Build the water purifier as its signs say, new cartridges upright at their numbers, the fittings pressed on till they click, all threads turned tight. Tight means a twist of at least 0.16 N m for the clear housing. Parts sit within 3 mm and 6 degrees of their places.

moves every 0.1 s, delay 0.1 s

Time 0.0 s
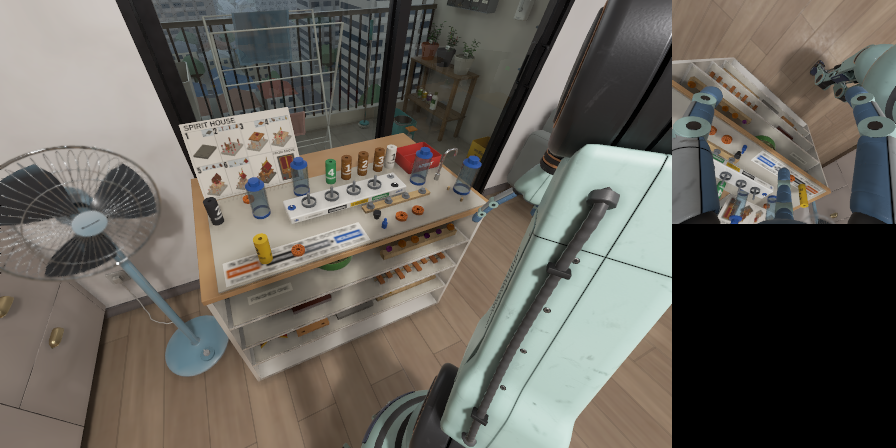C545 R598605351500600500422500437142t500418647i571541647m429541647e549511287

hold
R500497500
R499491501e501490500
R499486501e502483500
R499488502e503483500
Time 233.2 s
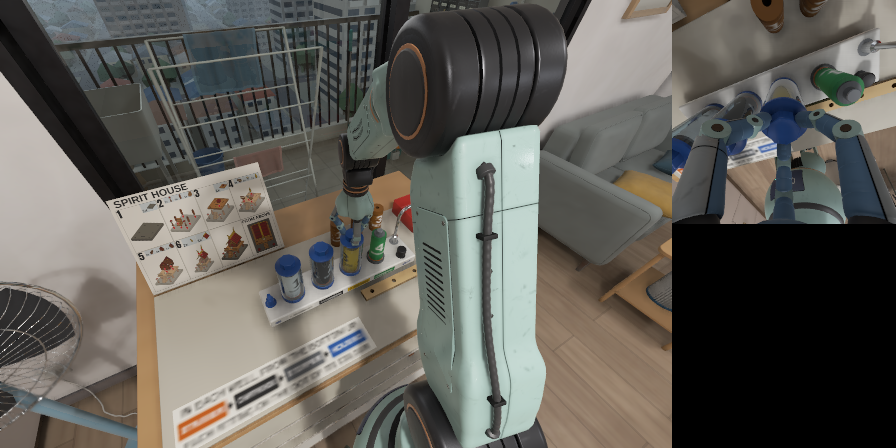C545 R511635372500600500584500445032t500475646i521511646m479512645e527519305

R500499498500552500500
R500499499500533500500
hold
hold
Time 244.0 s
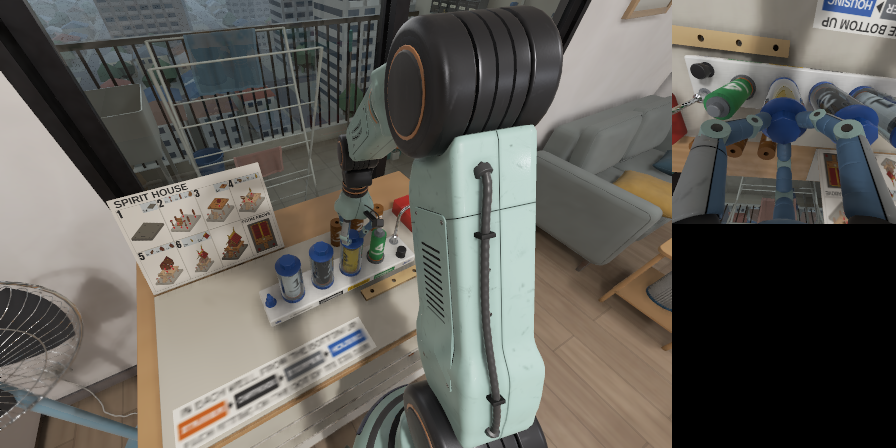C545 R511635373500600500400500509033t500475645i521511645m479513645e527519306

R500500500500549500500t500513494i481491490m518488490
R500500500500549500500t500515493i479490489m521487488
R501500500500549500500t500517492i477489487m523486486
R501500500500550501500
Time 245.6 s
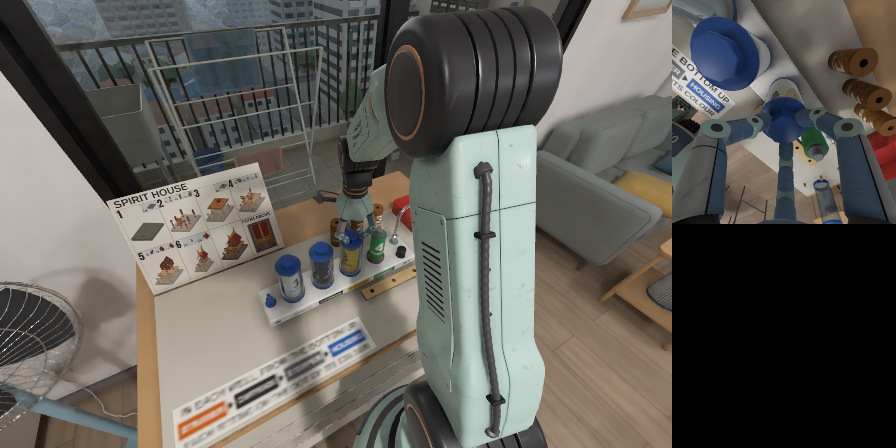C545 R511636373500600500569500572032t500476645i523509645m481514645e527519306

R500500500500512500500
R500500500500509500500i472494487m518481488
R500500500500497500500
Ri471496486m516480488
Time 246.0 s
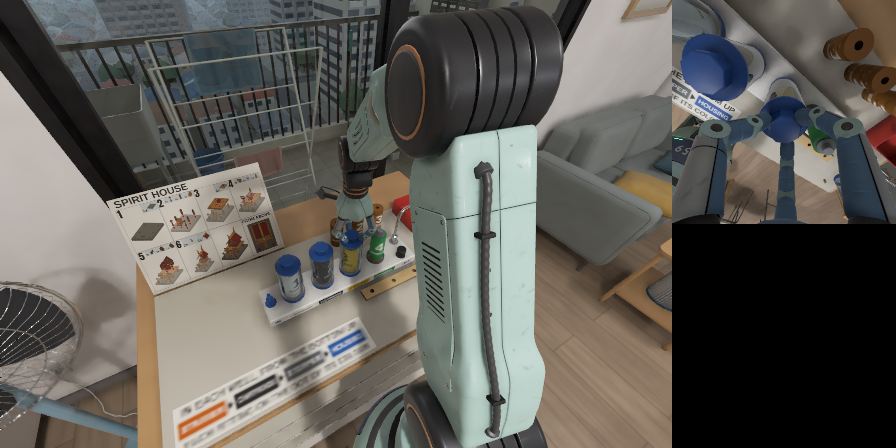C545 R511636373500600500575500566032t500476645i524509645m482515645e527519306

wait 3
Rt500508497i486495495m510491495
R500499500t500499500i499500500m501500500
R500498500t500498500i502501500m498501500
R500496500t500496500i503503500m496501500
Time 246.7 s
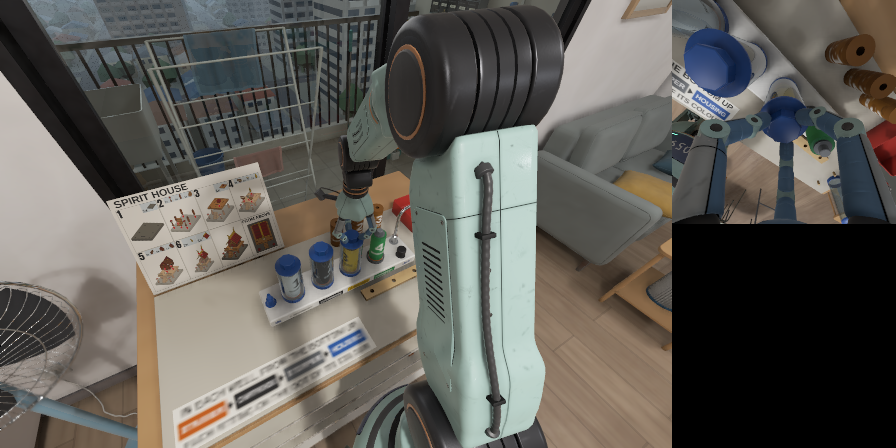C545 R511635373500600500573500568036t500474645i525510646m480516646e527519306

R500491500t500492500i506506500m491503500
R501486500t500492501i506506501m490503501
R509484502500499500500i504505501
R521484504t500497501
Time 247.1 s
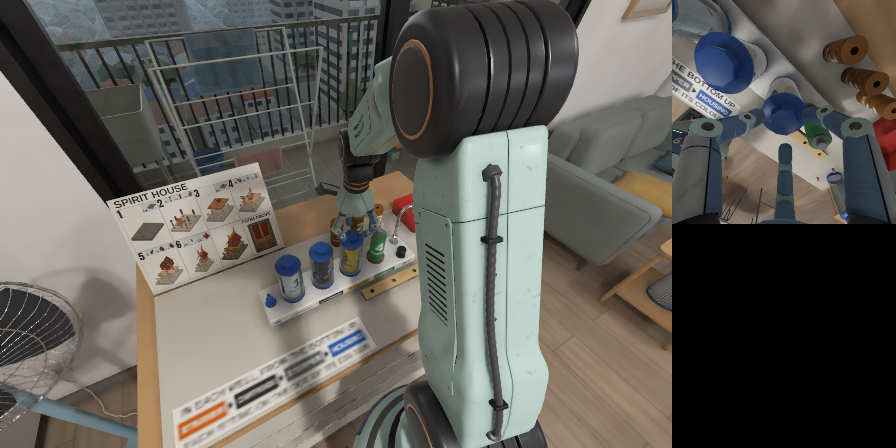C545 R512630373500600500573500568053t500466646i531516646m471518646e528517303

R535487507500498500500m498500500
R547491509500497500500
R556495510500496499500i500501500
R561498511500496499500
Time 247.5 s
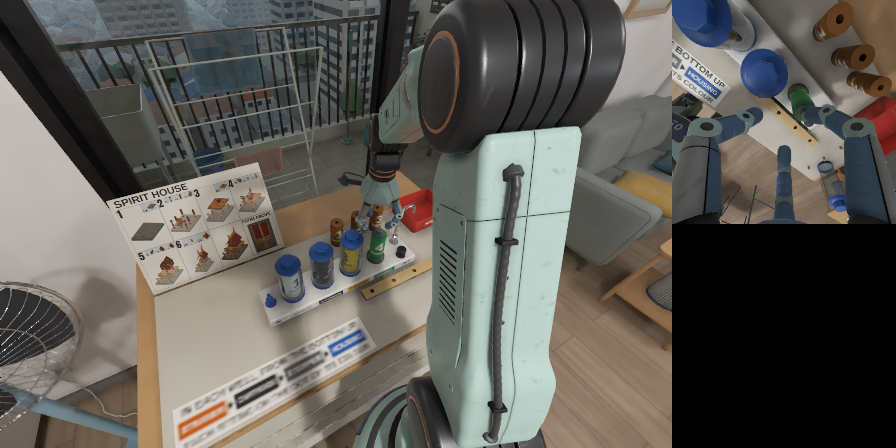C545 R532626377499600500570500571055t500464647i531517647m469518646e535517303

R562501511500496499500
R563503512500496499500
R563505512500496499500
R563506511500496499500
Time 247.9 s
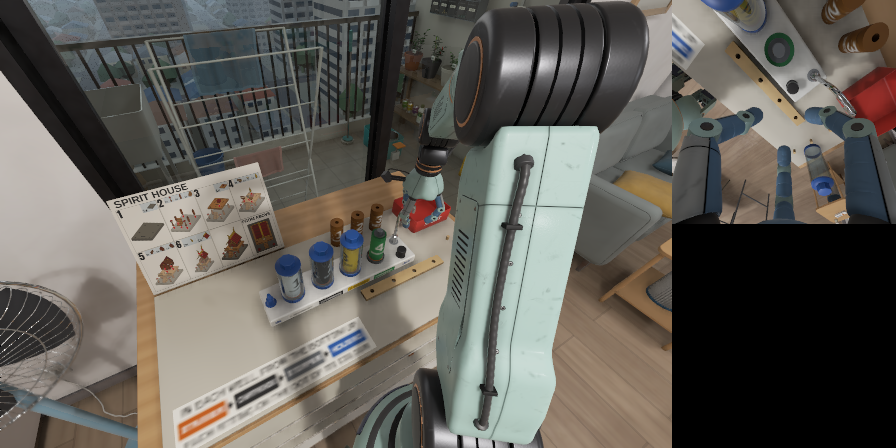C545 R559627383499600500566500575055t500464647i531518647m469518646e544520310

R562507511500496499500
R563508512500496499500
R563508512500496499500
R563508511501496499500
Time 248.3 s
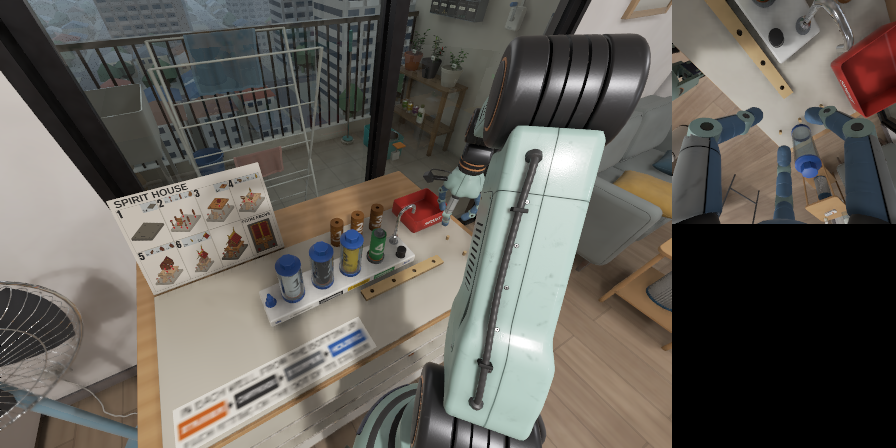C545 R586630388499600500561501579055t500464647i531518647m469518646e557527318

R563508511501496499500
R561508511500496499500
R554508510500497499500
R544508509500497499500
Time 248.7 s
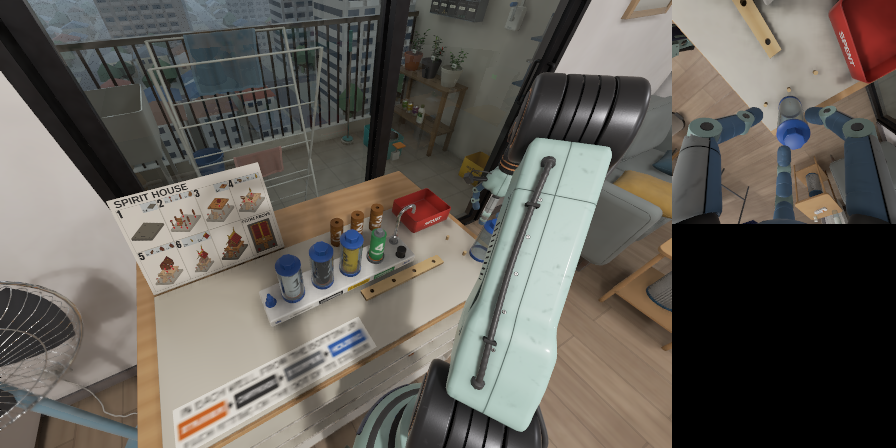C545 R612633393499600500556501583055t500464647i531518647m469518646e571538325

R530507506
R518506503501499499500
R509504502
R502503501
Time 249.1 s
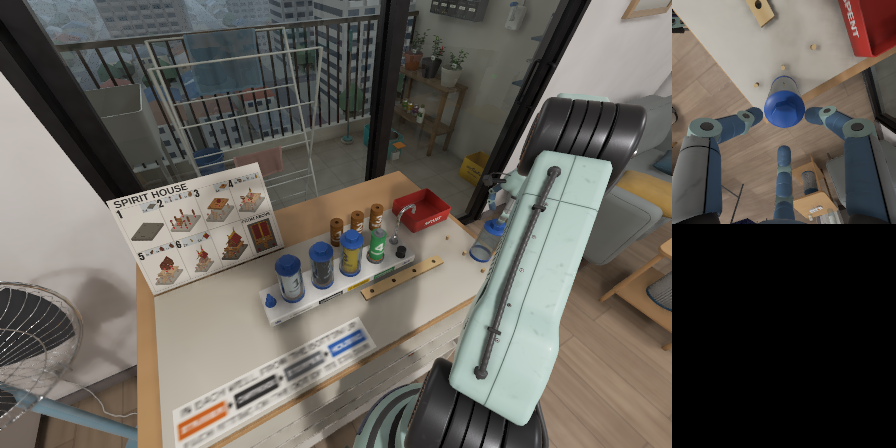C545 R622635395500600500555500584055t500464647i531518647m469518646e577543327

hold
hold
hold
R500510500
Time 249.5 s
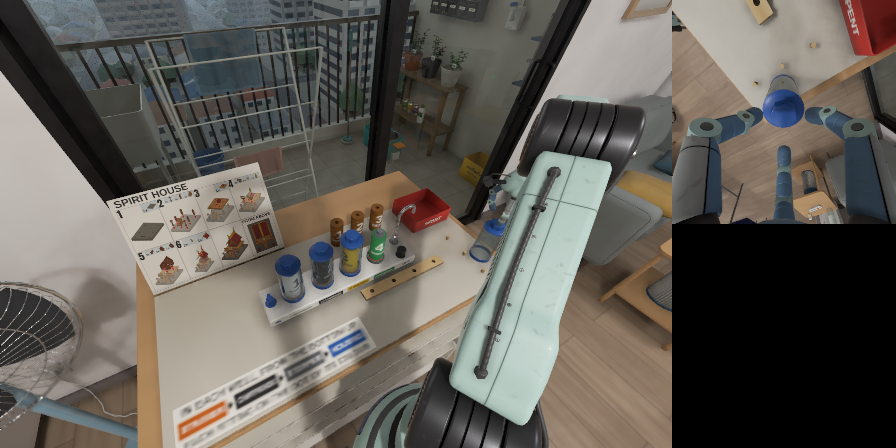C545 R622636396500600500555500584055t500464647i531518647m469518646e577543327

R500519500
R500520501
R500516500
R500510500
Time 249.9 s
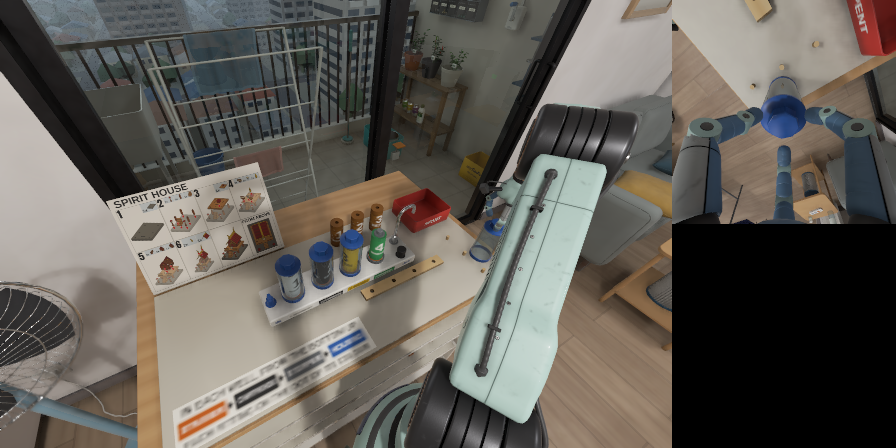C545 R622644396500600500555500584055t500464647i531518647m469518646e578546329

hold
hold
hold
Rt500512500i490494500m510494500
hold
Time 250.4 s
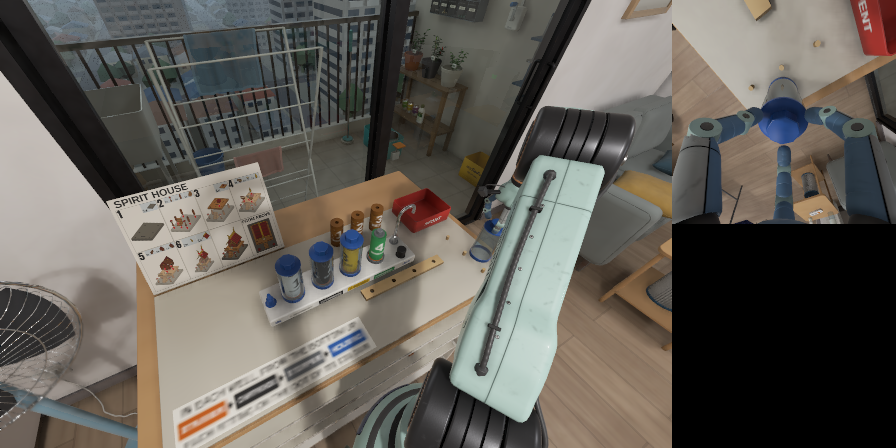C545 R622645396500600500555500584051t500467647i529517647m471517646e578547329

Rt500512500i490494500m510494500
Rt500501500m504497500
Rt500504498i495497498m505497498
Rt500513494i484491492m515491492
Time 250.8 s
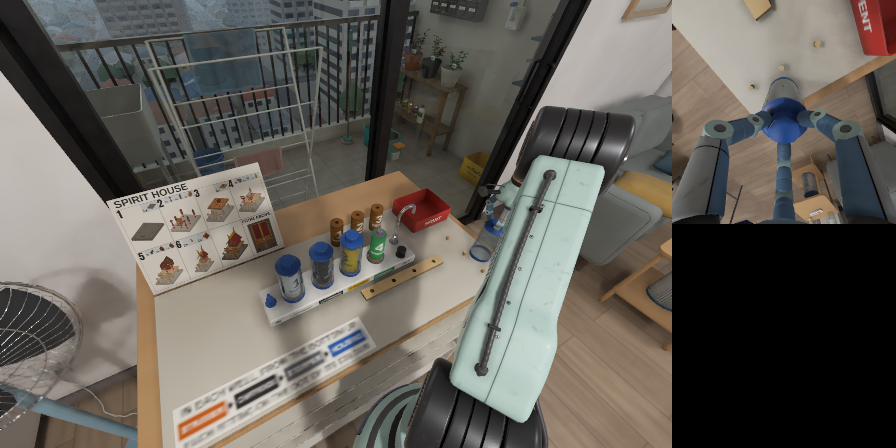C545 R622645396500600500555500584035t500475647i522512647m477513647e578546329

Rt500521490i476486485m524487486
Rt500522490i474485484m526486485
hold
R500499500500501500500
R500493500
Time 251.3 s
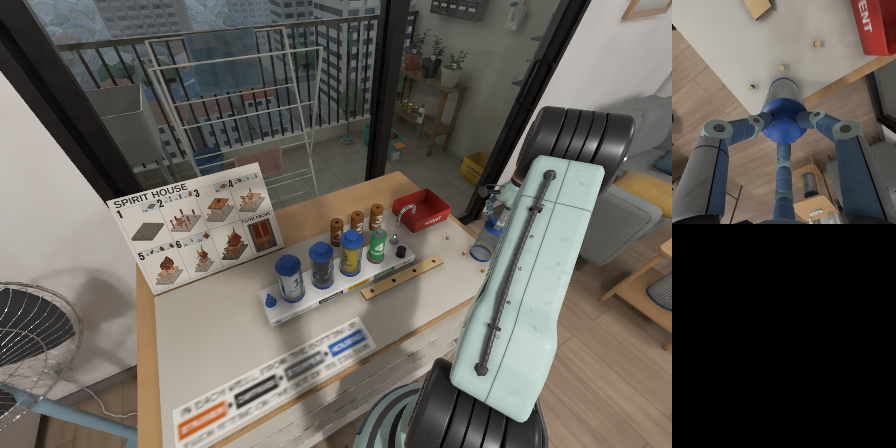C545 R622645396500600500555500584032t500477646i521512646m479512646e578547329

R500481500
R496473500500496500500
R489470499500488500500
R480470498500477500500
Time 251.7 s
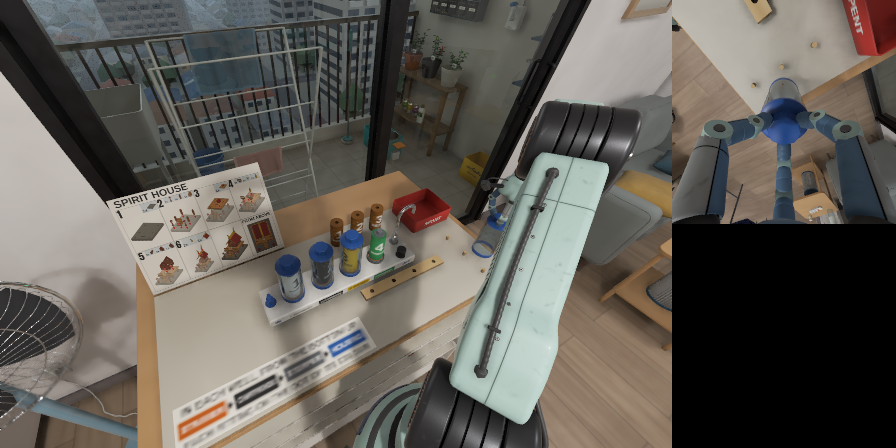C545 R621638396500600500553500585032t500477646i521512646m479512646e577544328

R470472497500466500500
R462473496500457499500
R457474495499452499500
R456475495499450500500
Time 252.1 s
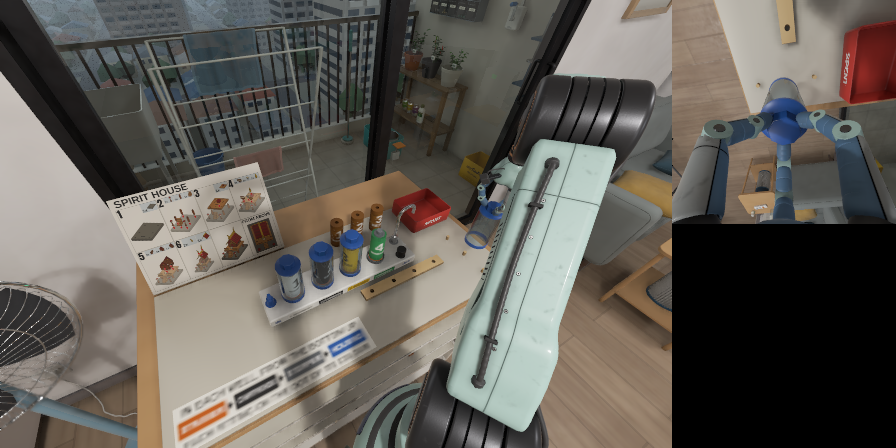C545 R607624394501600501498499600032t500477646i521512646m479512646e565531321

R455476496499448500500
R455476496499448500500
R455477495499448500500
R455478495500448501500
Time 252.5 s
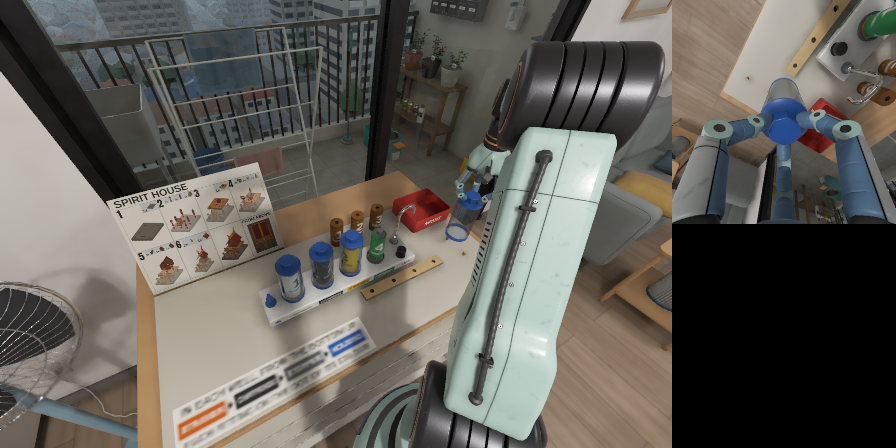C545 R590615392501600500436500576032t500477646i521512646m479512646e557525315

R454479495500448501500
R454480495499448500500
R454481495499448500500
R455484496500448500500
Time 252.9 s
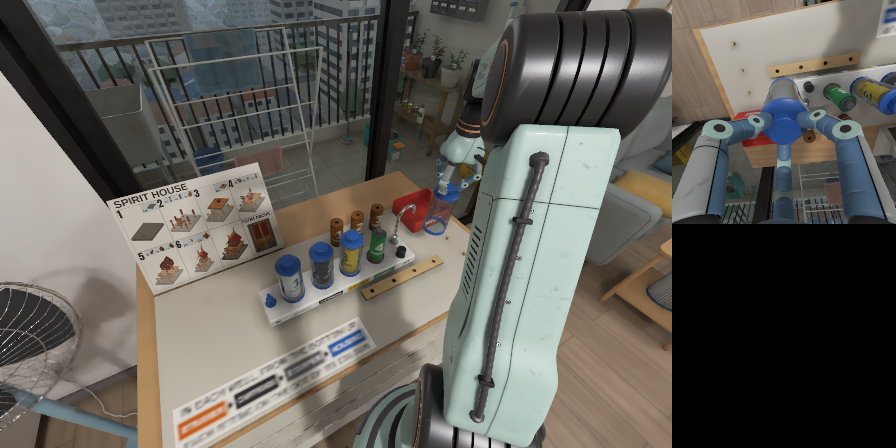C545 R567604389501600500400501498032t500477646i521512646m479512646e545518307

R456486496500448500500
R455489495500448500500
R455493495499449501500
R458495496499451501500
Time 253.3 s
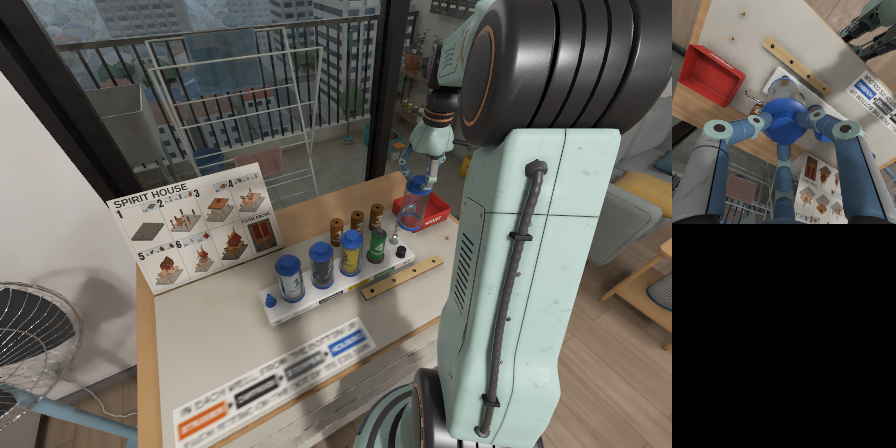C545 R547599386501600500431501428032t500477646i521512646m479512646e539516302

R464499497500459500500
R473502497500469500500
R483503497500479501500
R491503499500489501500
